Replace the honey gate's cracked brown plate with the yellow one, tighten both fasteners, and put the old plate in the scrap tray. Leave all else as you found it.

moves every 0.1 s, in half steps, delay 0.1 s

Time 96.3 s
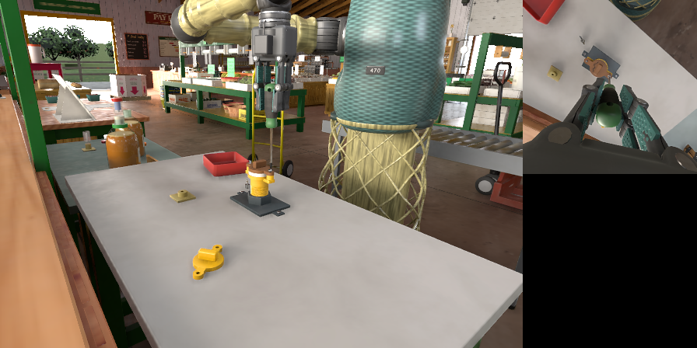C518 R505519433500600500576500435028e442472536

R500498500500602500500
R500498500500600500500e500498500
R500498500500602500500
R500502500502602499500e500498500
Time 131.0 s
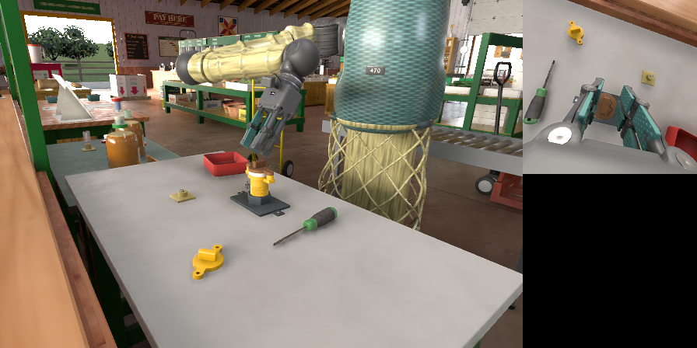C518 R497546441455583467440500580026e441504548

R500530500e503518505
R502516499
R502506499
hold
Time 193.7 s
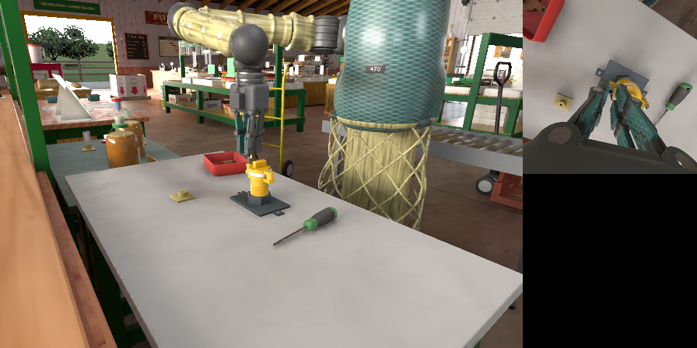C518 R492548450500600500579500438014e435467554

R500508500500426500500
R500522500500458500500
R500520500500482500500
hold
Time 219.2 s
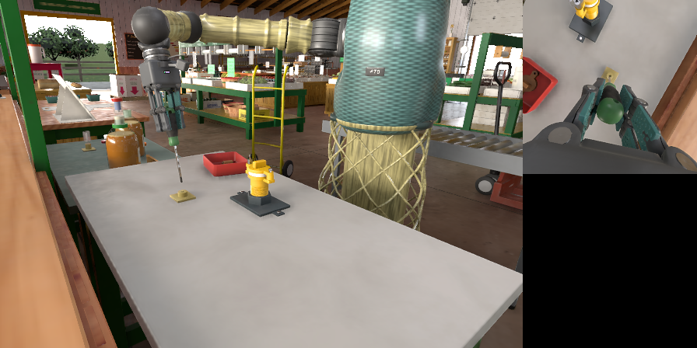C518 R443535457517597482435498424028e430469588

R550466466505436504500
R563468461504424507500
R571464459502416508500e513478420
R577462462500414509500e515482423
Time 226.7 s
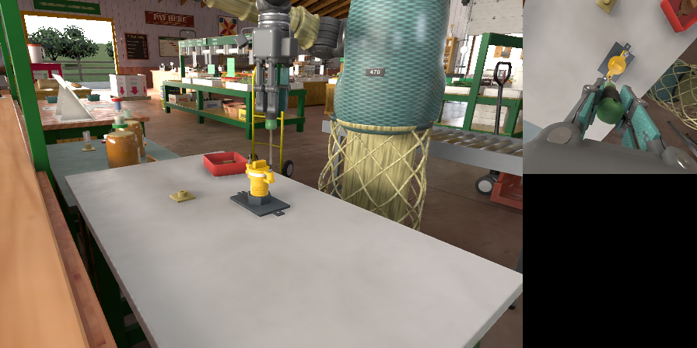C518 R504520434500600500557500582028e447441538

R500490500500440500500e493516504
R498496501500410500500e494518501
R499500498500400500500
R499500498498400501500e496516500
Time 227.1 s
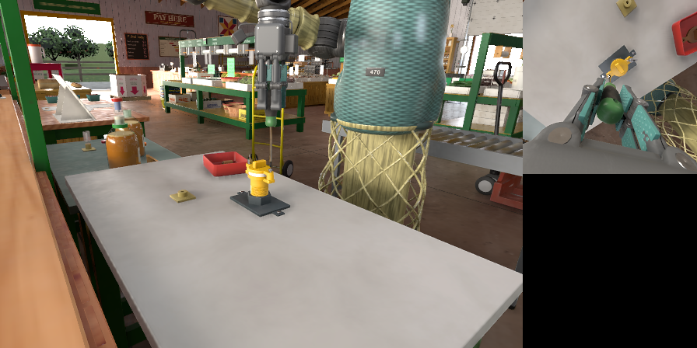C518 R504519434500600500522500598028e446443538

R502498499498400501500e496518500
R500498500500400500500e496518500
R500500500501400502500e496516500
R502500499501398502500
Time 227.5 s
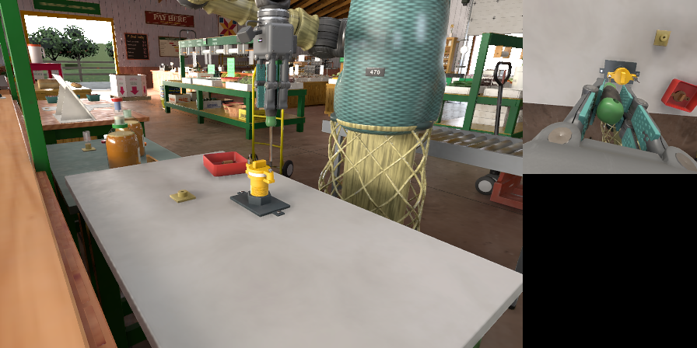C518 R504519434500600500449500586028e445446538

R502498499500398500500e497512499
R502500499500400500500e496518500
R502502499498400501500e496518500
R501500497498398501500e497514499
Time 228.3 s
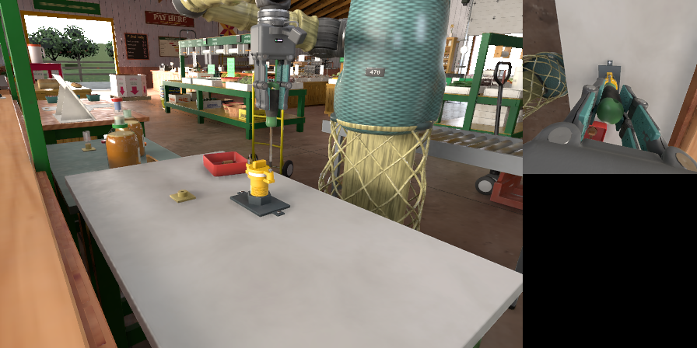C518 R504519434500600500411500454028e444452538

R500502500498400501500e499512498
R503498501498400501500e496514502
R504498503500398500500
R503500501500398500500e499510498
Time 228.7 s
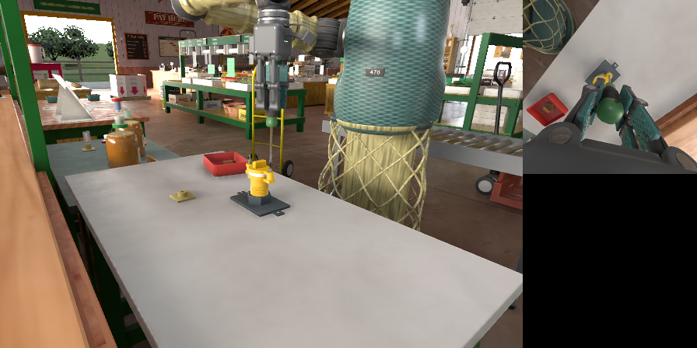C518 R504519434500600499467499406028e443455538

R502500499500398500500e500514496
R500500500500398500500e499512498
R501498502498398501500e498510501
R501498502498398501500
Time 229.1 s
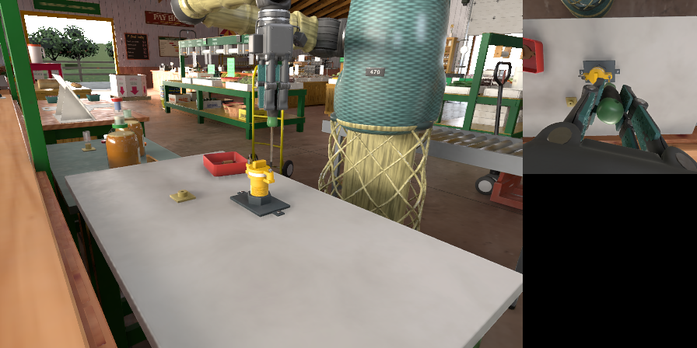C518 R504519434500600500541500409028e443457537

R501498502499398503500e498508501
R501500502501406502500
R501510502500442500500e499514498
R500516500
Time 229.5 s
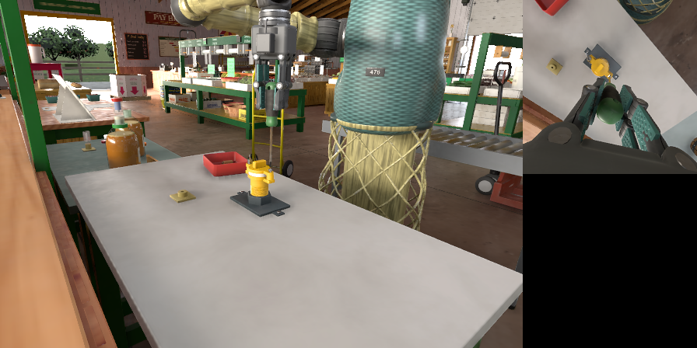C518 R504519434500600500592500461028e443459538

R500514500500508500500
R502508499500526500500
R502508499502558499500e500500500
R501508497502588499500e500500500
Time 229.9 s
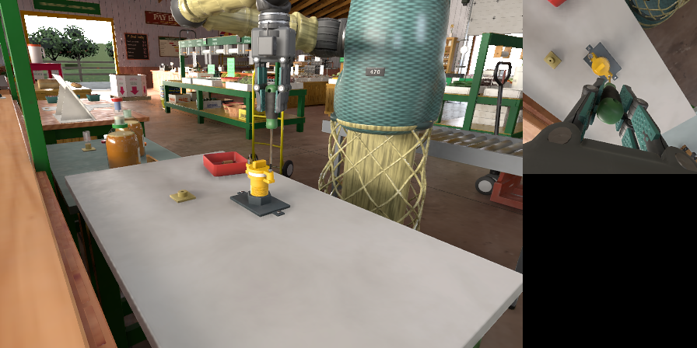C518 R505520434500600499592500461028e442460538

R500508500502604499500e503496496
R500506500500606500500e502492499
R500506500500606500500e502494499
R499508498502606499500
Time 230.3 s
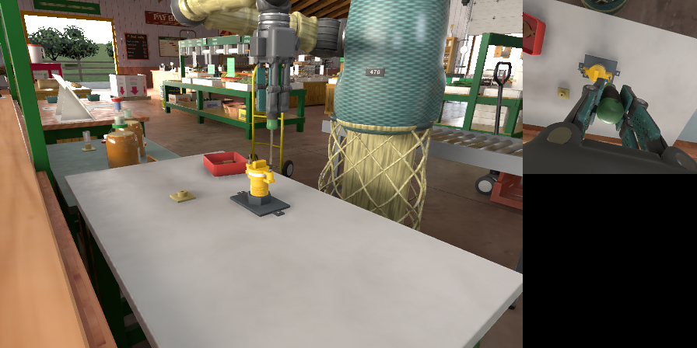C518 R505520434500600499545499411028e443459538

R499506498502606499500e502490499
R500506500500606500500e502492499
R500506500500606500500e502494499
R499506498502606499500
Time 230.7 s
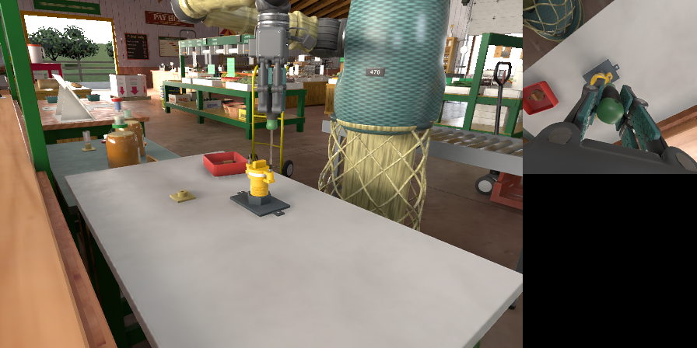C518 R504520434500600499469499405028e443456538

R499506498502606499500e502492499
R500506500500606500500
R500506500500606500500e502492499
R500506500500606500500
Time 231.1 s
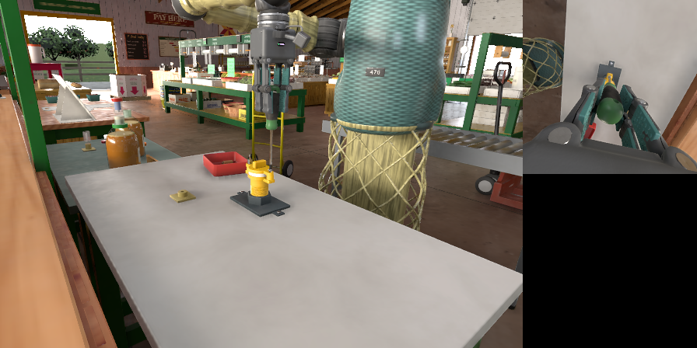C518 R504520434500600500411500454028e443454538

R500506500502606499500e502492499
R500506500502606499500e502494499
R500506500500606500500e504490498
R501506502500606500500e503488501
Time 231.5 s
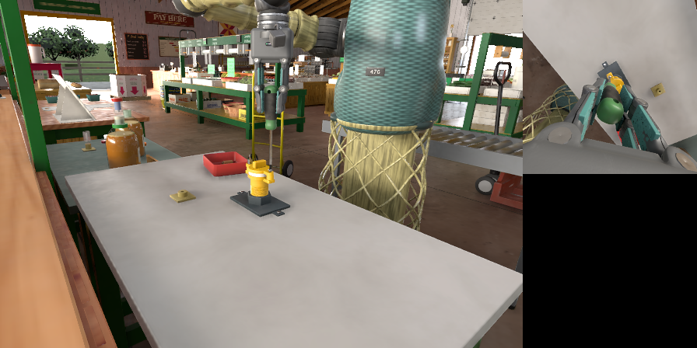C518 R504520434500600500405500530028e444451538

R501506502500606500500e503488501
R500506500502606499500e504488498
R500506500502606499500e504488498
R503506501500606500500
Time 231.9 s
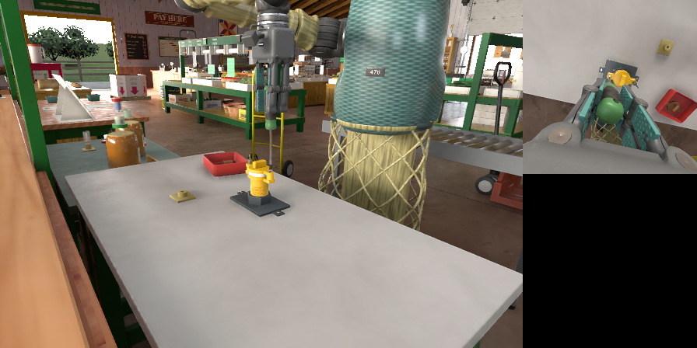C518 R504520434500600500452500588028e444449538

R503506501500606500500e503488501
R503506501502606499500
R500506500501604497500e505488497
R500506500500570500500
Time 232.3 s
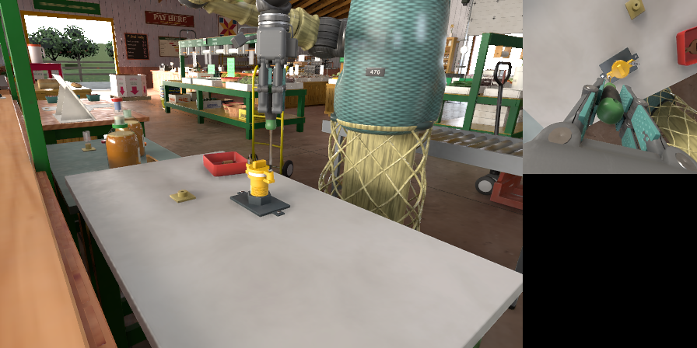C518 R504520434500600500528500596028e445445538

R501506502500530500500
hold
hold
R500498500
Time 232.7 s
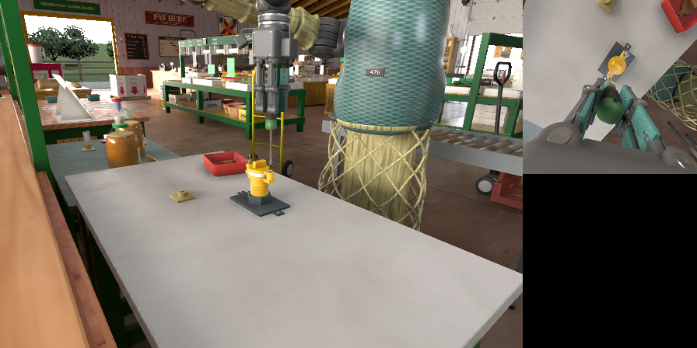C518 R504520434500600499557501582028e446443538

R500490500500494500500
R500488500500458500500e496508502
R502492499500420500500e496514500
R499500498501404502500e496518497
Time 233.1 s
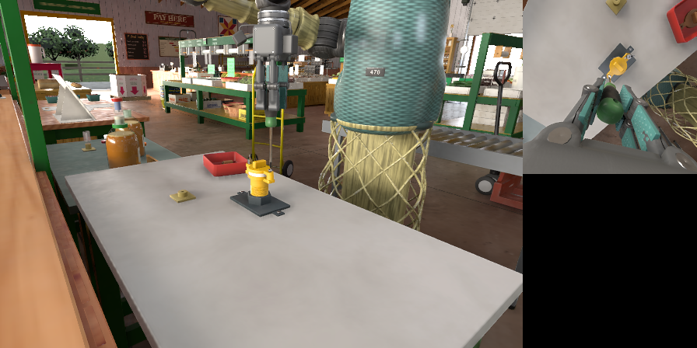C518 R504519434500600499538500593028e445444538

R499500498501400502500
R502500499500398500500e496516500
R502498499500398500500e494520501
R500500500500400500500
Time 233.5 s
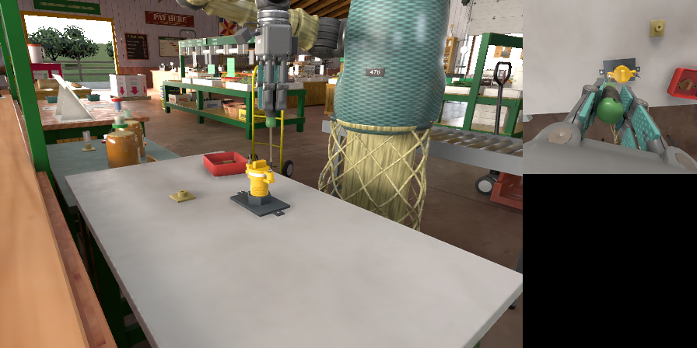C518 R504519434500600500465500594028e445447538

R499500498498398501500e497514499
R502500499498398501500e496520500
R503498501501398502500
R502498499501398502500e500510496
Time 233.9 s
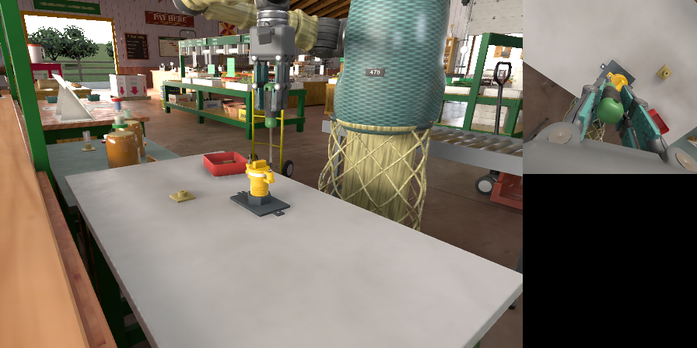C518 R504519434500600500410500543028e444451538

R504500498500400500500
R502500499500400500500e497516499
R502498499498398501500
R502500499498398501500e497514499
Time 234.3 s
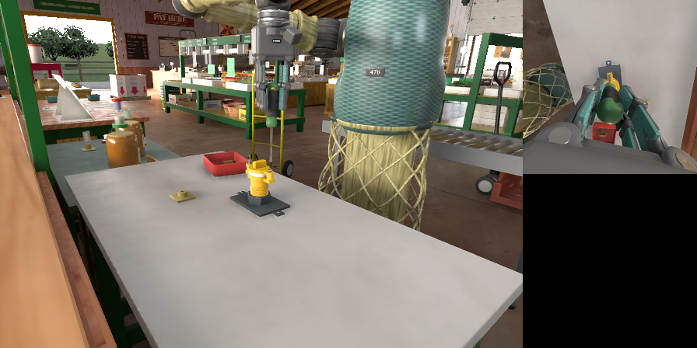C518 R504519434500600500405500469028e444453538

R502498499500400500500
R503500501501400502500e497514499
R503500501501398502500
R501500502500398500500e499514498
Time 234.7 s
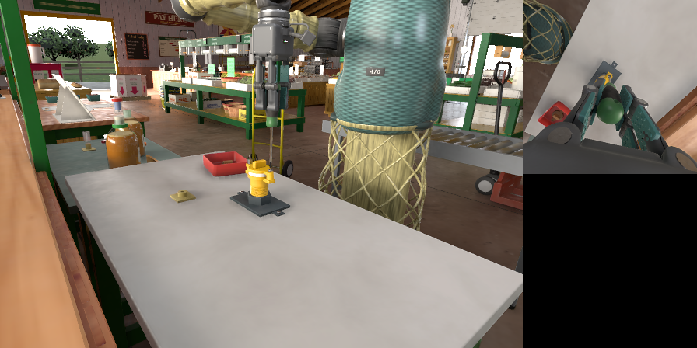C518 R504519434500600500452500412028e443455537

R503496501500398500500
R501500502498400501500e498510501
R501500502498400501500e496516502
R501500502500400500500
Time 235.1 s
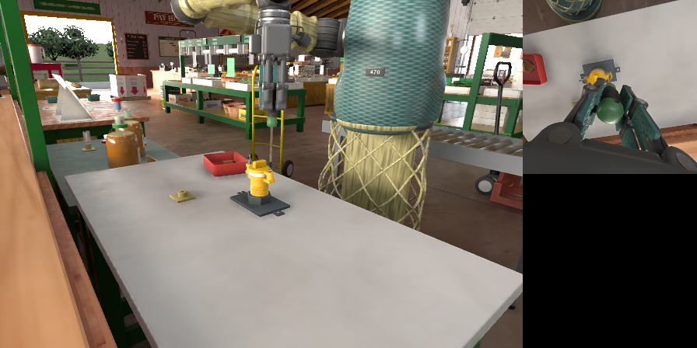C518 R504519434500600500525500403028e443457537

R501498502500398500500e498510501
R502498499500398500500
R501500502500400500500e498510501
R501504502500424500500
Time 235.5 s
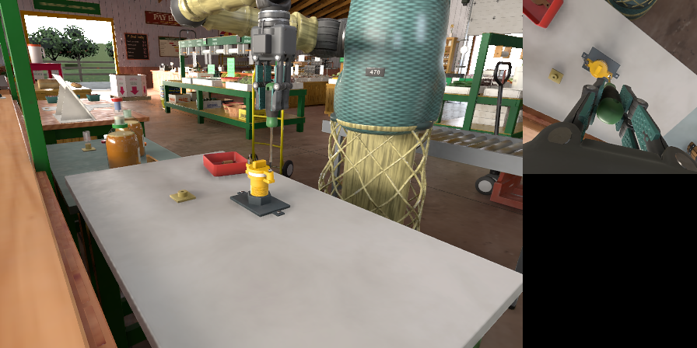C518 R504519434500600500585500447028e442460538

R500516500500466500500
R502516499500500500500
R502510499500518500500e498508501
R502510499500544500500e501506497
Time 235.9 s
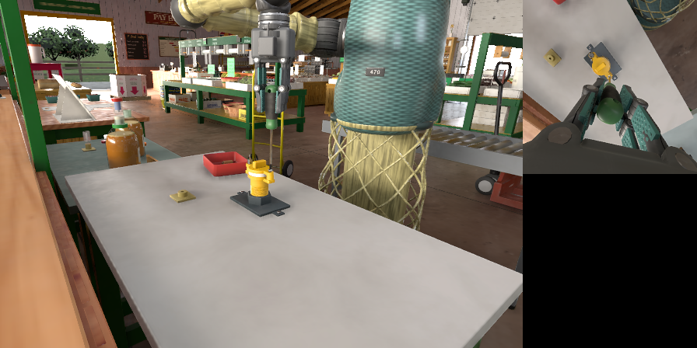C518 R505520434500600499594500466028e442461538

R500510500502578499500e500500500
R500510500502600499500e500498500
R500508500500606500500e500498500
R500508500500606500500e502494499
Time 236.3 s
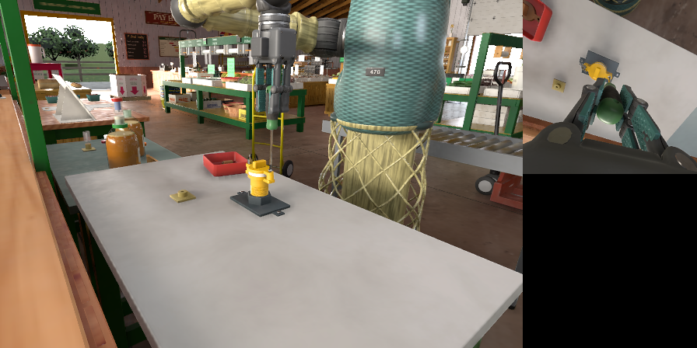C518 R505520434500600499560500420028e442460537

R499508498502606499500e502492499
R499508498502604499500e503496496
R499508498502606499500e503494496
R500508500500606500500e502492499
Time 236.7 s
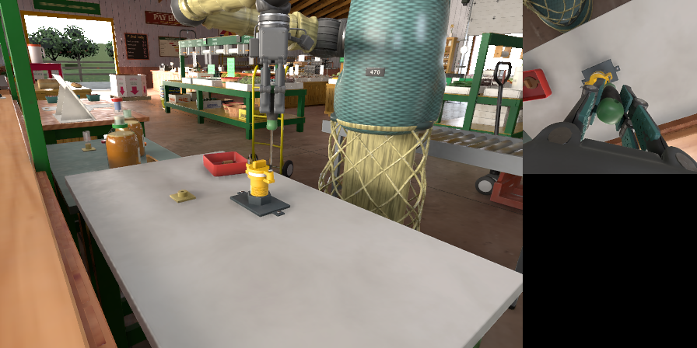C518 R504520434500600500486500401028e443459537

R500508500500606500500e502492499
R500508500502606499500e502492499
R499508498502606499500e502492499
R500508500502606499500e502492499
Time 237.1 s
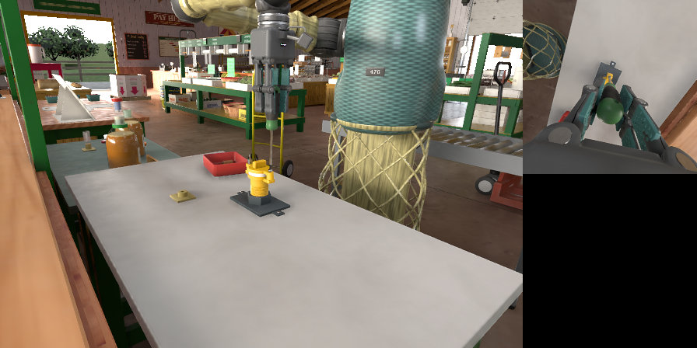C518 R504521434500600499421500439028e443456538

R500508500500608500500e502494499
R500508500500606500500e504488498
R500508500502606499500e501490502
R500508500502606499500e502492499
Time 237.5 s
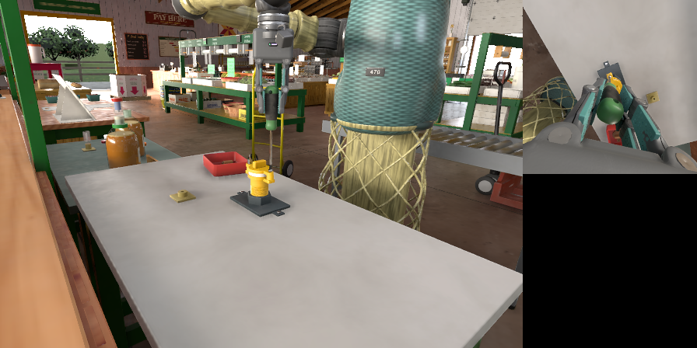C518 R504521434500600500401500512028e443454538

R500508500500606500500e501490502
R500508500500606500500e501490502
R500508500500606500500e504490498
R500508500502606499500e503486501
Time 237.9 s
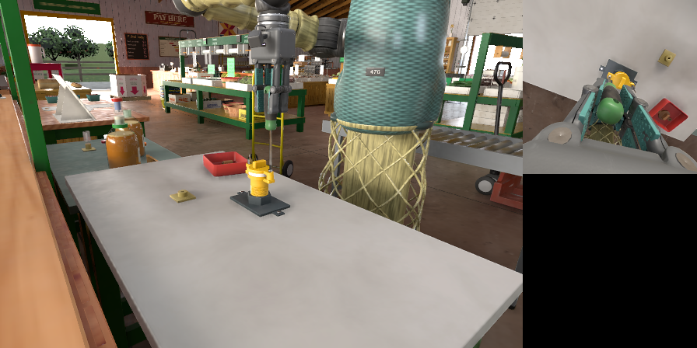C518 R504521434500600500438500578028e444451538

R501508502500606500500e503488501
R501508502500606500500e501492502
R501508502500606500500e504488498
R502508499502606499500e504486498
